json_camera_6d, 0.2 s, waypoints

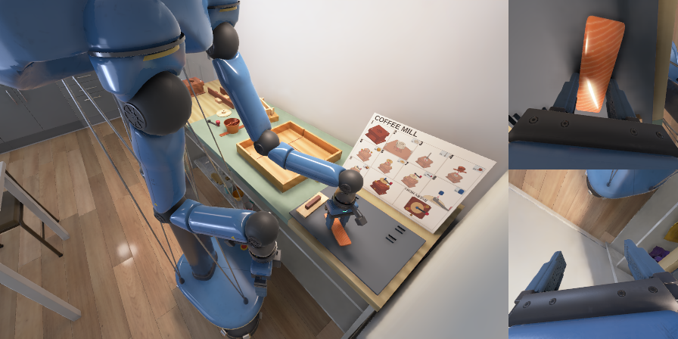R 27 296 647, 4 74 67, 15 -66 73, 94. L 305 203 852, 4 74 67, -98 15 -11, 44. Base. Camera 753, -4 -74 -67
{"right": {"position": [0.027, 0.296, 0.647], "rotation": [-0.988, -0.069, 0.140, 0.150, -0.664, 0.732], "gripper": 0.094}, "left": {"position": [0.305, 0.203, 0.852], "rotation": [0.177, 0.654, -0.736, -0.984, 0.147, -0.106], "gripper": 0.044}, "base": [0.000, 0.000, 0.000]}

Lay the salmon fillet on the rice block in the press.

{"right": {"position": [0.027, 0.295, 0.648], "rotation": [-0.988, -0.068, 0.141, 0.150, -0.664, 0.732], "gripper": 0.094}, "left": {"position": [0.306, 0.203, 0.852], "rotation": [0.177, 0.653, -0.736, -0.983, 0.148, -0.106], "gripper": 0.041}, "base": [0.000, 0.000, 0.000]}
